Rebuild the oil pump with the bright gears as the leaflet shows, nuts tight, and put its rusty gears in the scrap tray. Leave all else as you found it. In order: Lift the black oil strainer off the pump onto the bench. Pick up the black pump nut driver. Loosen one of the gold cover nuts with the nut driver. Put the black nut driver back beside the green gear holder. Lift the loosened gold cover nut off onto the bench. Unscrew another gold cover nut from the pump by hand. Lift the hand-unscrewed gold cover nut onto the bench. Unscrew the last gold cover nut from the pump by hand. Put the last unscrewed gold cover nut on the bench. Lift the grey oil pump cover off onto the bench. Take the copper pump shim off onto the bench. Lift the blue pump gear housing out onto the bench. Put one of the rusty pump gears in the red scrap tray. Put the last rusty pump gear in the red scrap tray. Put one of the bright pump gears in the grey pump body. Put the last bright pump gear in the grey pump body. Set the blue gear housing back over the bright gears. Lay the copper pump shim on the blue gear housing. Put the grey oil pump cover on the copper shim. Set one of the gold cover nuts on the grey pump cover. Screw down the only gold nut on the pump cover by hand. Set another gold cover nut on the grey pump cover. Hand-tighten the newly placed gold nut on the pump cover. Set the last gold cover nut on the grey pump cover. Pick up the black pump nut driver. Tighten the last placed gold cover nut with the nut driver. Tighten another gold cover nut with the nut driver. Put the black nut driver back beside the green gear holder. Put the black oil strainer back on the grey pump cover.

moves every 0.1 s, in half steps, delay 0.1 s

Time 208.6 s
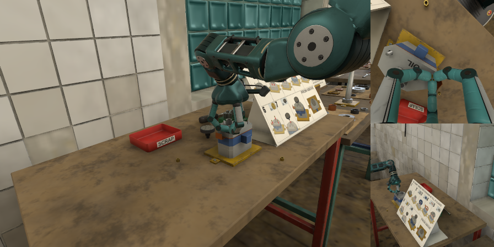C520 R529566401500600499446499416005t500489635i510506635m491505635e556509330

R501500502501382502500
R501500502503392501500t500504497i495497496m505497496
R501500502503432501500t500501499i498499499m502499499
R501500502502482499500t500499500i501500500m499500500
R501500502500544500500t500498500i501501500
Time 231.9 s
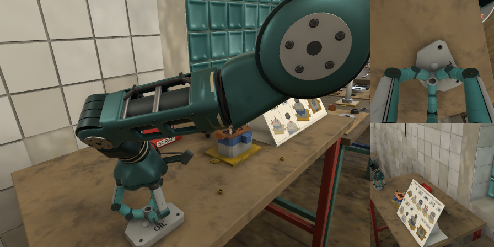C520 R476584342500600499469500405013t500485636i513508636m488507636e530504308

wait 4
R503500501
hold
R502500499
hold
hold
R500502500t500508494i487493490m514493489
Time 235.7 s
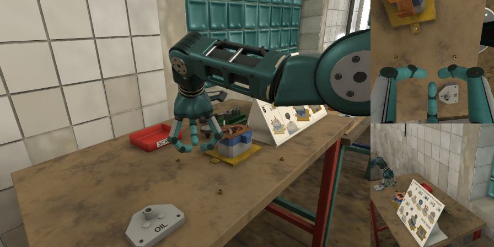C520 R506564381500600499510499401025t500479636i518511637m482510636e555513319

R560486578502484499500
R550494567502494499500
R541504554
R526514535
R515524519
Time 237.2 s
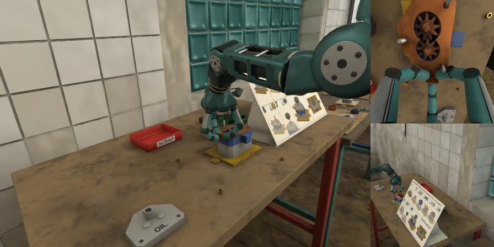C520 R521569400500600500520500402012t500486636i512507636m487507636e558511326

Rt500504500i496498500m504498500
Rt500504500i496498500m504497500
Rt500504500i496498500m500500499
Rt500504500i500500501m499500499
Rt500505500i501500500
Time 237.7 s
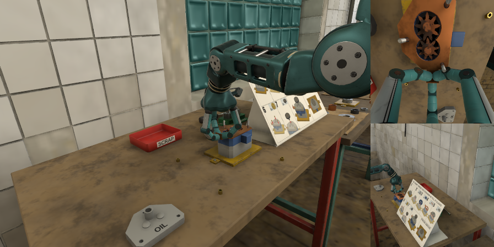C520 R521569400500600500520500402003t500491636i508504637m490506637e558511326

Rt500505495i492495493m510494493
Rt500511489i483490484m519489484
Rt500515484i477487476m524486476
Rt500516486i479488478m524486477
Rt500513489i482490483m521488482
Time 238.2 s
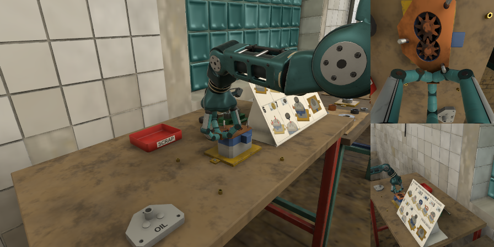C520 R521569400500600500520500402000t500494635i506503635m490506636e558511326

Rt500511491i485491486m519489485
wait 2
R500498500503500498500
R500494500507500493500
R500492500509500489500
R498488501511500488500
R498480501508498490500
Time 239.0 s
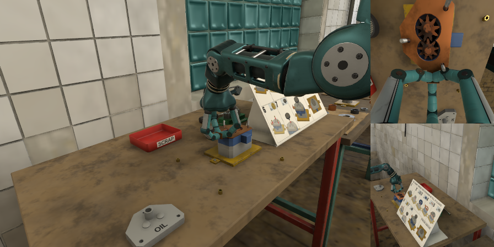C520 R521568401506600505520503402000t500494635i506503635m490506636e557512325

R500470500
R502460499i483490484m520489483
R503458493t500513489i482489482m522488481
R509464470t500515487i480488479m523486478
R515474444t500515486i479488478m524486477
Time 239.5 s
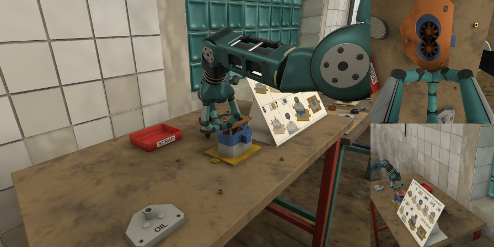C520 R522560400509599507521505402000t500494635i506503636m490506636e558513323

R526484417500498500500
R532492401
R532514394
R529536400499500498500
R523566424
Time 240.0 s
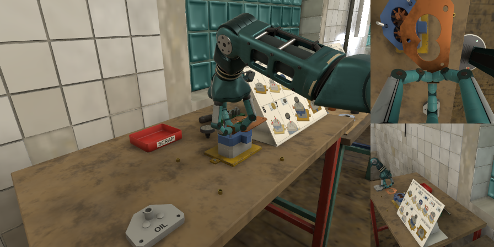C520 R528559377508599508522506403000t500494635i506503635m490506636e569519304

R517586447
R510590469500502500500
R505580482
R502562492500502500500
R501548497
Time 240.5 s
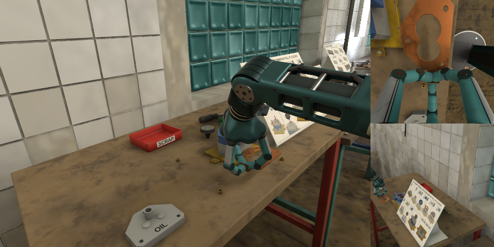C520 R531579367509599507521505402000t500494635i506503635m490506636e575520297

R499534498
R500524500
R500516500
R500514500
R500510500
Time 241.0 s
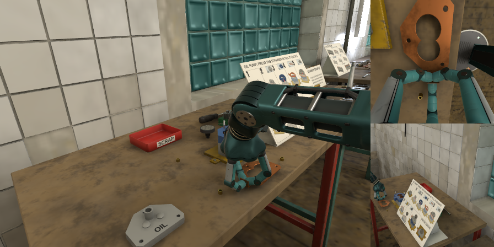C520 R532587366509599507520505402000t500494635i506503635m490506636e575520298

R500508500
R500504500
R500502500
hold
hold
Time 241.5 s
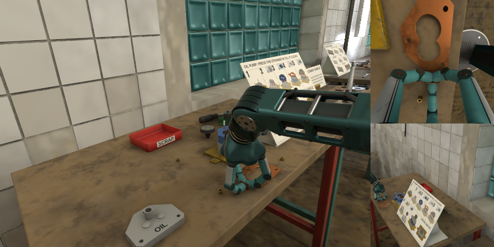C520 R531588366509599507520505402000t500494635i506503635m490506636e574520298

Rt500513488i482489481m522487480
Rt500501496i494496491m510494490
Rt500487500i509505499m495503498
Rt500482502i515509501m489506500
R500500500t500483504i517510503m487507502
Rt500492501i511506502m491505502
Ri504502501m495503502
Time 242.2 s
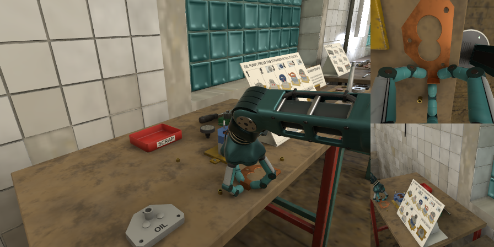C520 R531588367509599507520505402031t500476637i521512636m480512635e574520298

hold
Ri499499500
hold
Rm497502502
hold
Rm497502503
R500496500
R500486500
R500476500t500494500i505503500m492505502
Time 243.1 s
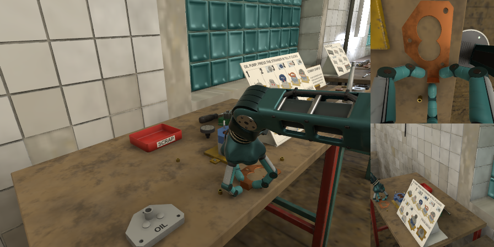C520 R532587366509599507520505402034t500475636i521512636m477513638e575520298

R500470500t500490504i510506505m490506504
R500462500500502500500t500487510i514508513m488507511
R499452503t500483515i515509515m490506512
R500442507499506503500t500482512i516509511m486508510
R500430514499508503500t500481506i515509505m485508505
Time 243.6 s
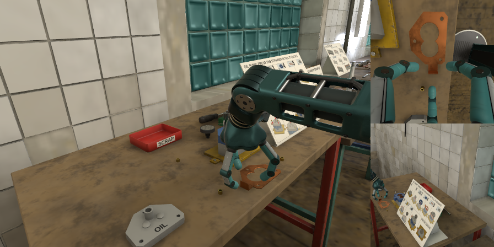C520 R532576367508599507519506402075t500454651i540523651m461523651e575520297

R502424525499514503500t500483501i515509501m484509502
R503424539498518504500t500482500i516509500m484509500
R504436555496524505500t500486500m488507500
R502450571496528505500i507504500
R503470583496532505500
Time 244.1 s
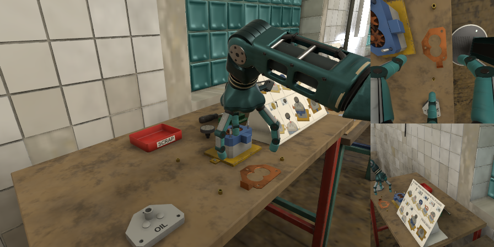C520 R532559378505600504501504400123t500430653i560535653m440535653e568518307

R505488589496532505500
R506500590498530504500
R505508589498526504500
R503512580499520503500
R503512573499516503500
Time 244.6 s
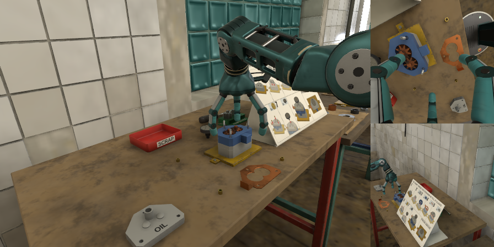C520 R533559400501600500476500403124t500429653i561535653m439535653e560512326

R503512561501512502500
R503512551501510502500
R503516537
R502518525500504500500
R501522512
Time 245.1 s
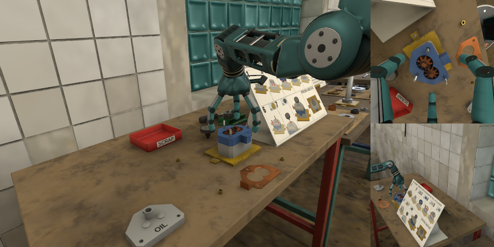C520 R534563412501600499469499405124t500429653i561535653m439535653e557506336

R499520506
R500522500
R500520500
R500522500
R500520500
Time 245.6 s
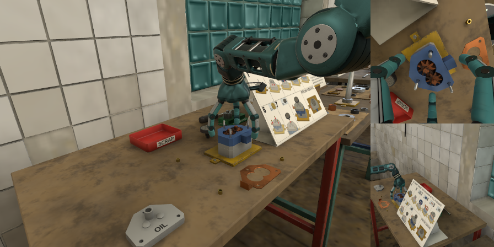C520 R534568413500600499469500405124t500429653i561535653m439535653e557506337

R500518500
R500514500
R500510500t500506500i497498500m503498500
hold
hold
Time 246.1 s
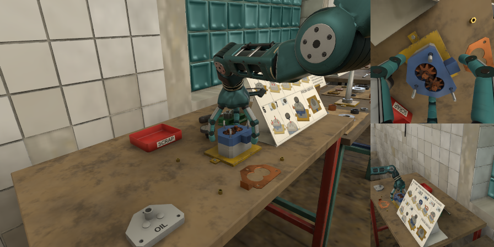C520 R534572413501600499469500405118t500433653i559534653m441534653e557506337

Ri497498500m503498500
Rm503498500
Rt500501500i497498500m503498500
Rt500502500i497498500m503498500
Rt500503500i497498500m503498500
Rt500503500i497498500m503498500
Rt500503500i501500500m504498500
Rt500503500
Rt500503500m499500500
Rt500503500
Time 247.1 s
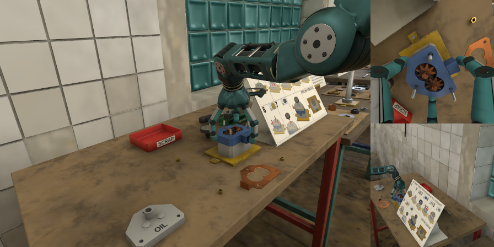C520 R534572413501600500469500405106t500441653i555532653m447531653e557506337

Rt500503500
Rt500511500i484491500m516491499
Rt500524497i467481495m533481494
Rt500535493i455474488m545474486
Rm544475487
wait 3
R501488497i456474488
R501476497
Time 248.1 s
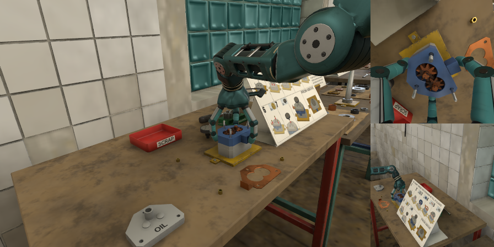C520 R534572413501600499468500405100t500444652i553531653m450529652e557506337

R500460500
R500448500
R500444500
R502440499
R499442498
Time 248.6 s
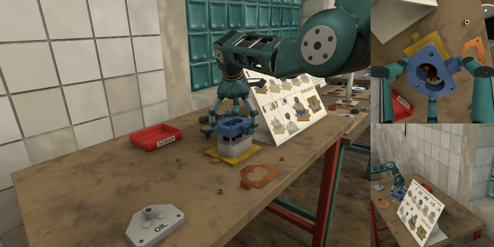C520 R534562413500600500469500405100t500444652i553531653m450529652e557506337

R495446496
R479456480500498500500
R462466465500494500500
R445482448500492500500
R436492442500492500500
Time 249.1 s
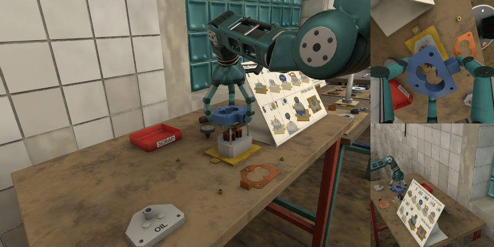C520 R527554407501600500472500404100t500444652i553531653m450529652e555507334

R428502437
R427508436
R429516435500502500500i456473488
R430520436i456473488
R435532440500504500500i456473488
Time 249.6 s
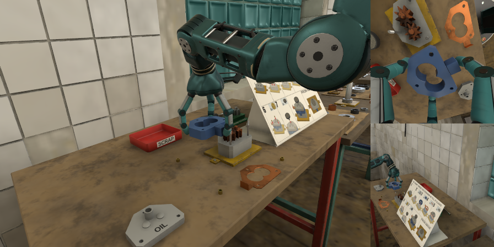C520 R509558391501600500473500404100t500444652i553531653m450529652e548509326

R441542446i456473488
R454550457498502501500i456473488
R464554469498502501500i456473488
R478554481i456473488
R488548486500502500500i456473488
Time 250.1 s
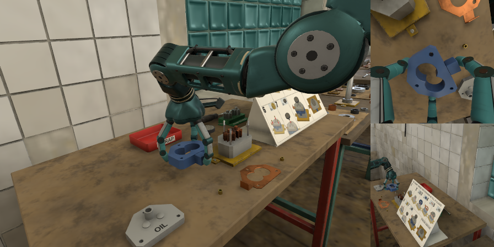C520 R497572381501600499470500404100t500444652i553531653m450529652e543507323

R494540492i456473488
R497530495i456473488
R499522498500502500500i456473488
R501514497i456473488
R500508500i456472488
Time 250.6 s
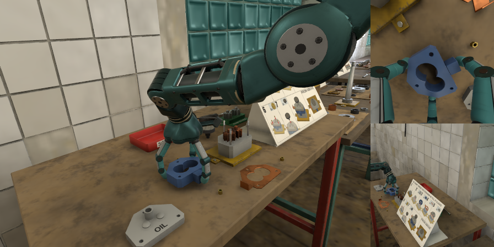C520 R496582380501600499469500405100t500444652i553531653m450529652e540505324

R500506500i457472488
R500504500i457472488
R502502499i457472488
R502498499i457472488
Ri457472488
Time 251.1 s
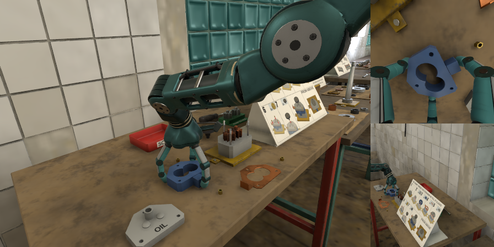C520 R496584380501600499469499405100t500444652i553531653m450529652e539505325

Ri457472488
Ri457472488
R502502499t500525496i466478494m533481493
Rt500509500i488492500m512493500
Rt500499500i501500500m499500500
Rt500499500m499501500
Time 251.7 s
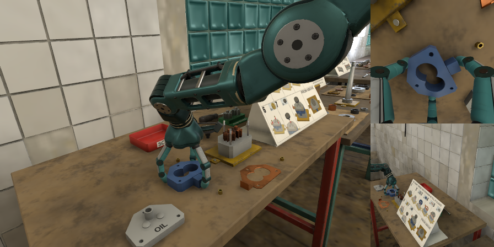C520 R496584380500600499469499405102t500442653i554531653m449529652e539505325

Rt500499500i501501500m499501500
R501502497t500498500i501501500m498501500
Rt500493500i504502500m495503500
Rt500489500i508504500m492505500
Rt500493500i505503500m491505500
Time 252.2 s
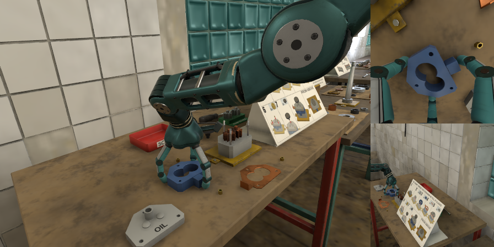C520 R496584380501600499469499405114t500435653i559534653m445532652e539505325

Ri501501500m492504500
Ri498499500m495503500
Ri497498500
Rm499501500
hold
Rm501500500
Rm501499500
Rm502499500
R500500500t500501500i498499500
R500492500t500500501i499500500
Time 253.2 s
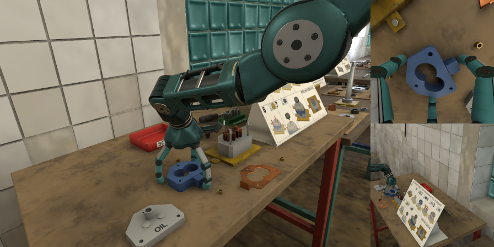C520 R496584380501600499469499405121t500432653i558534653m438536652e539505325

R500480500t500498500i502501500m501500501
R500464500t500497500i504502500
R500452500m499500500
R500440500
R500432500
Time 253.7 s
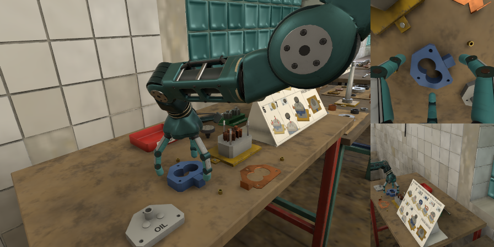C520 R496575380501600499469500405124t500430653i561535653m439535653e541507323

R500428500
R498426501500500500500
R498428501
R500428500
R500436500
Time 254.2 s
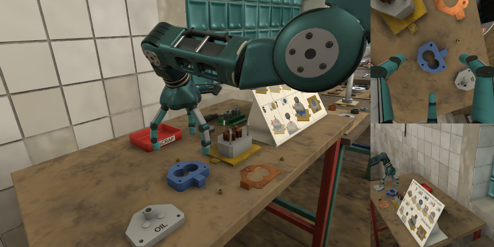C520 R496556380501600500469500405125t500430653i561535653m439535652e542507323

R500444500
R501456502
R501466502
R500478500
R500484500
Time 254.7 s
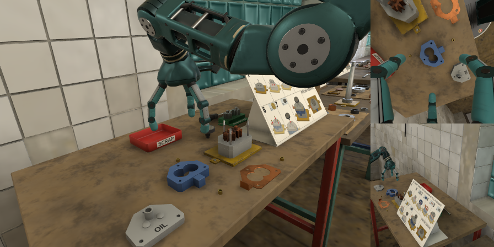C520 R497546380501600500469500405125t500430653i561535653m439535652e540506324

R500492500
R500496500
hold
hold
B503500501
B513500503
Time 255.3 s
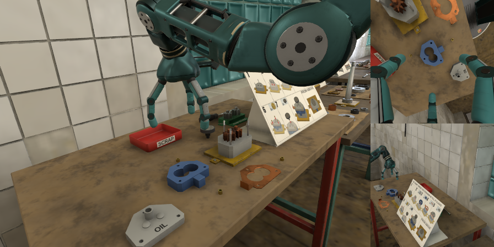C520 R496544380501600500469500405125t500430653i561535653m439535652e540505324

B527500506
B541500509
B552501512
B560501513
B565501513
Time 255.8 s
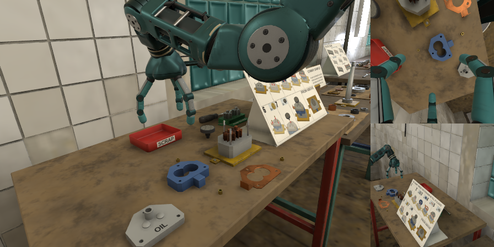C520 R484544392501600500472500404125t500430653i561535653m439535652e526505340

B566501513
B563501513
B556501511
B547500509
B534500507
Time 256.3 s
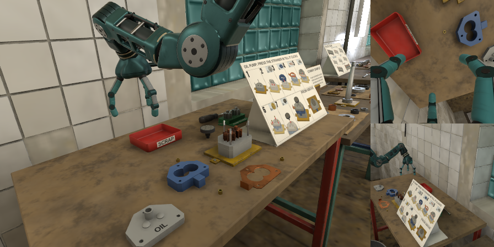C520 R460545413501600499476500403125t500430653i561535653m439535652e506505362

B520500504
hold
hold
hold
hold
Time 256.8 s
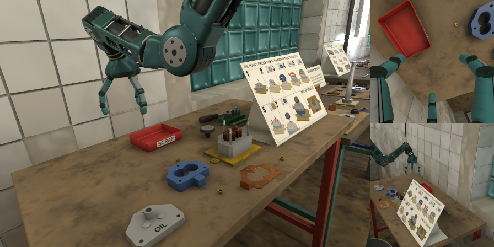C520 R455544417501600500477500403125t500430653i561535653m439535652e503505365

hold
hold
hold
hold
hold
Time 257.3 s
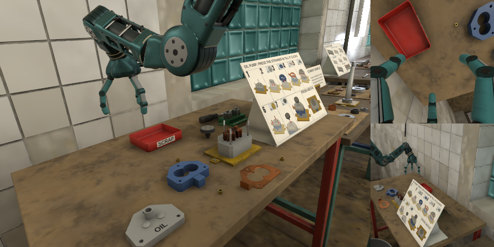C520 R455545418501600499477500403125t500430653i561535653m439535652e503505365

R502502499
R498514501e500514500
R498530501e500530500
R500544500e500542500
R500552500e502544499
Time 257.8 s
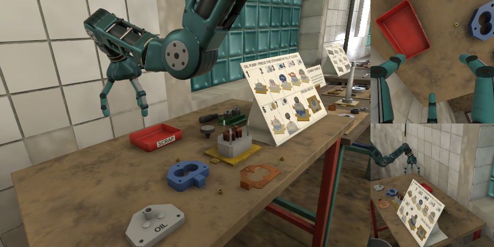C520 R455549418501600500477500403125t500430653i561535653m439535652e503510365

R502554499e502546499
R500548500e502546499
R500544500e500546500
R498542501e500544500
R500542500e500544500
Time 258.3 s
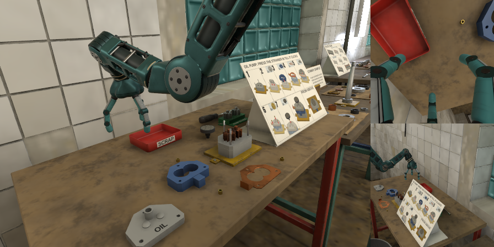C520 R455561418501600500477500403125t500430653i561535653m439535652e503522365

R500542500e500544500
R500542500e500544500
R500534500e498542501
R500518500e498528501
hold
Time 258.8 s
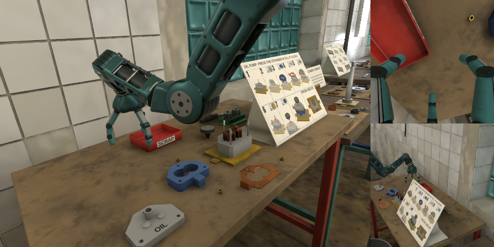C520 R455571418501600500477500403125t500430653i561535653m439535652e503532365

hold
hold
hold
R507496500t500502500m501499500
R513492501t500508500i495497500m506497500
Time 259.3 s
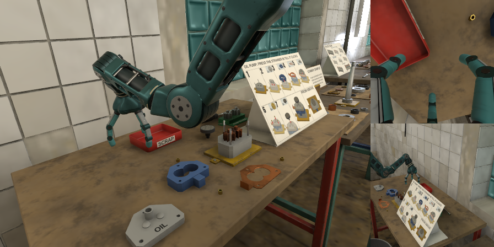C520 R455571418501600500477500403124t500430653i561535653m439535652e503532365

R522488500500502500500t500513500i490494500m510494500
R530490499t500510500m511494500
R540490499500502500500i490494500m511494500
R549490501500502500500t500503500i490494500m511494500
R556488501500502500500t500503500i490494500m511494500
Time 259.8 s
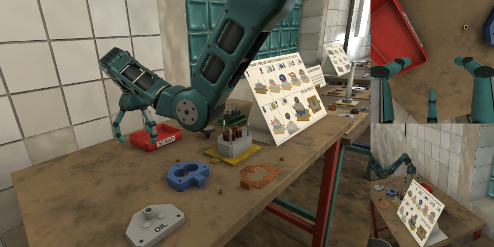C520 R462568417501600500475500403097t500442653i550529653m452528652e508535364

R562488502t500506500i490494499m510494497
R565490499t500508500i490494494m510494492
R569490499t500508499i490494489m510494487
R569490499499498498500t500511495i489494485m510494487
R570490501500494500500t500512491i490494490m510494492
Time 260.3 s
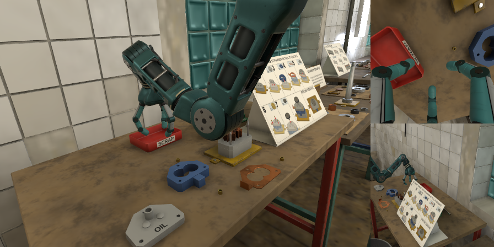C520 R479565417500600500475500403064t500452652i533519645m469518642e518540361

R569492502500494500500t500511489i490494494m509495496
R570492501500494500500t500512488i491495498m506497499
R569492499499492498500t500510492i495497499m505497499
R569492499500492500500t500508496i495497500m504497500
R568492500502494499500t500506499
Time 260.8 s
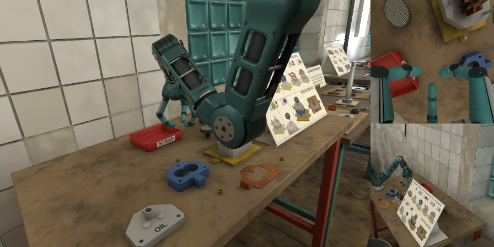C520 R497563417500600499481500402034t500471637i520512636m480512636e528543358

R569492499t500505500
R569492499t500505500
R570492501t500502499i499499499m501499499
R569494502500504500500t500504498i495497497m505497497
R566494501500506500500t500500499i499500500m501499500
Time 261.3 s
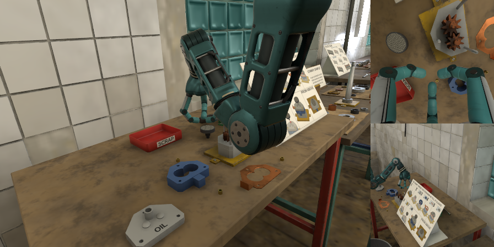C520 R514561417500600500483500402025t500478636i517510636m482510636e535545354

R562496499499510498500t500503499i497498498m504498498
R558496500499510498500t500501501i503502501m498501501
R552496498500510500500m498501501
R546498500500510500500
R539500500500510500500
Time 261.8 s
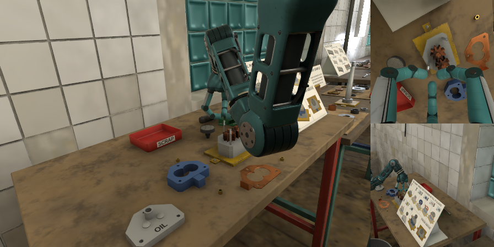C520 R529560417500600500475500403022t500480636i517510636m484509636e539546352

R534502501499510498500
R526506499501508497500
R517508500
R510510500500502500500
R504510499
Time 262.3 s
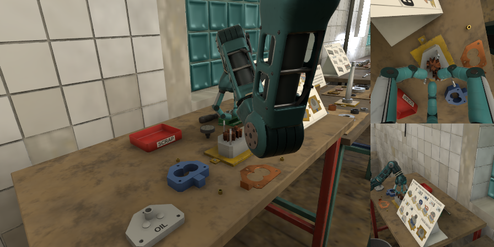C520 R536561417501600500469500405023t500480636i518510636m483510636e540546350

R502508499
R500504500
R500502500
R500502500
hold
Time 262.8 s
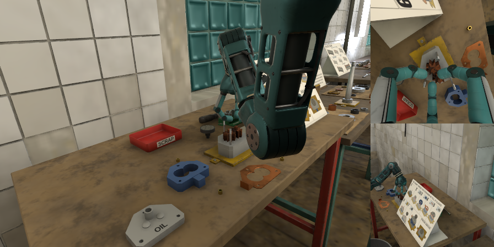C520 R537563417500600500468500405023t500480636i518510636m483510636e541546350

hold
hold
R499510498
R498520494
R498528494
R501530497
